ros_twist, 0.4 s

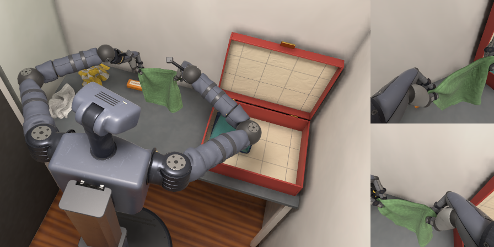R 594 -122 293, 7 42 -90, 99 -15 1, 0, tips 15 37 125, 21 51 126, 8 48 126, -12 47 122, -28 49 109. L 619 51 256, -6 -46 -89, -99 15 -1, 0, tips 16 -38 125, 22 -50 126, 4 -48 126, -12 -47 122, -28 -49 109. Base. Camera -425 -290 1484, 55 6 -83, 20 -98 7

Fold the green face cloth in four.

right_twist: {linear: {x: 0.031, y: -0.021, z: -0.044}, angular: {x: -0.01, y: 0.01, z: 0.33}}
right_gripper: {position: 0.000}
right_thumb: {thumb_x: 0.000, thumb_y: 0.000, thumb_z: 0.000}
right_index: {index_x: 0.000, index_y: 0.000, index_z: 0.000}
right_middle: {middle_x: 0.000, middle_y: 0.000, middle_z: 0.000}
right_ring: {ring_x: 0.000, ring_y: 0.000, ring_z: 0.000}
right_little: {little_x: 0.000, little_y: 0.000, little_z: 0.000}
left_twist: {linear: {x: 0.019, y: 0.011, z: 0.038}, angular: {x: 0.21, y: -0.03, z: -0.13}}
left_gripper: {position: 0.000}
left_thumb: {thumb_x: 0.000, thumb_y: 0.000, thumb_z: 0.000}
left_index: {index_x: 0.000, index_y: 0.000, index_z: 0.000}
left_middle: {middle_x: 0.000, middle_y: 0.000, middle_z: 0.000}
left_ring: {ring_x: 0.000, ring_y: 0.000, ring_z: 0.000}
left_little: {little_x: 0.000, little_y: 0.000, little_z: 0.000}
cmd_vel: {linear: {x: 0.000, y: 0.000}, angular: {z: 0.000}}
